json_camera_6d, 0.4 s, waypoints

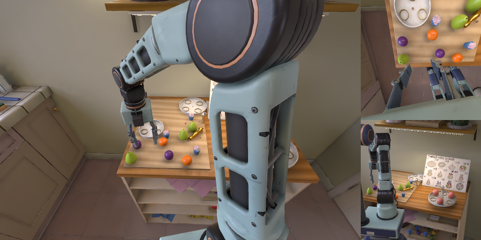R -142 84 611, 1 74 67, 98 -14 14, 64. Base. Camera 621, 0 -74 -67
{"arm": {"position": [-0.142, 0.084, 0.611], "rotation": [-0.204, -0.656, 0.726, 0.979, -0.144, 0.145], "gripper": 0.064}, "base": [0.000, 0.000, 0.000]}

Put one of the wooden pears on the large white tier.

{"arm": {"position": [-0.218, 0.109, 0.630], "rotation": [-0.242, -0.651, 0.719, 0.970, -0.166, 0.177], "gripper": 0.064}, "base": [0.000, 0.000, 0.000]}
